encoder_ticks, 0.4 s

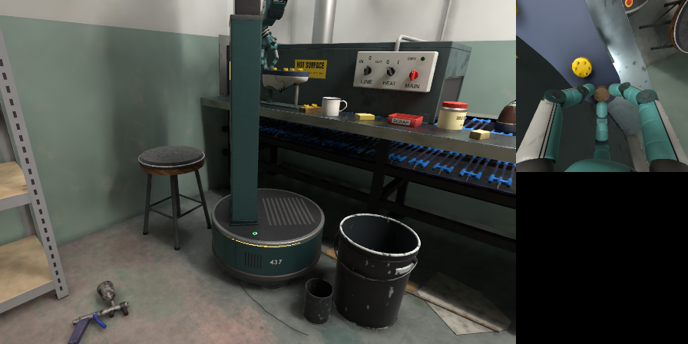R joints -101 49 44 -36 -111 -67, 43 508 883, -1 0 -100, -94 34 1, 26, tips 0 -21 153, 18 11 153, -18 10 152. Torso joints 703. Base. Camera -197 -1219 910, 11 93 -35, 99 -11 3
901,2601,2545,1639,785,1286,26,0,-21,153,18,11,153,-18,10,152,703,0,0,2048

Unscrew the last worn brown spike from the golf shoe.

890,2537,2671,1591,849,1094,7,0,-13,149,7,4,148,-7,4,147,703,0,0,2048
